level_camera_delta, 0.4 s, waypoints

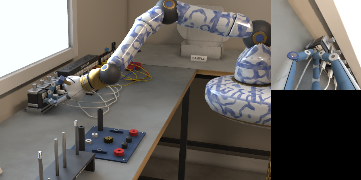R -299 469 1355, -88 43 22, 4 -39 92, 4, tips 0 -15 146, 0 0 139, -13 8 146. Base. Camera 527, 1 31 95, 100 -2 0

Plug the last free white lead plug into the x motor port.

R502500499496500487496t500514493i498500499m512483490 B500500500
